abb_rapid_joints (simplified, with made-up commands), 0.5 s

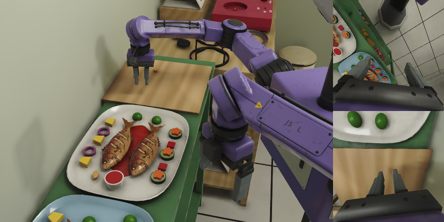R joints 153 88 34 91 -47 -120 148, 437 -549 77, 1 1 -100, 97 -24 1, 27. L joints 155 41 62 111 -3 -114 119, 370 140 266, 0 0 -100, -37 93 0, 94. Torso joints 769. Base. Camera 589 638 844, -16 -78 -61, -98 21 0
T_ROB_R: MoveAbsJ [153.4,88.2,34.5,91.5,-46.8,-120.4,147.8], v10, fine, tool0;
T_ROB_R: g_MoveTo 26.7;
T_ROB_L: MoveAbsJ [155.0,40.7,61.7,111.3,-3.5,-113.7,118.7], v10, fine, tool0;
T_ROB_L: g_MoveTo 94.0;
Set_torso [769.4];
Set_base [0.0,0.0,0.0];

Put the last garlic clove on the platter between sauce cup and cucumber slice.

T_ROB_R: MoveAbsJ [150.3,98.1,47.2,77.3,-52.0,-133.2,137.9], v300, fine, tool0;
T_ROB_L: MoveAbsJ [155.1,40.7,61.7,111.3,-3.5,-113.7,118.7], v10, fine, tool0;
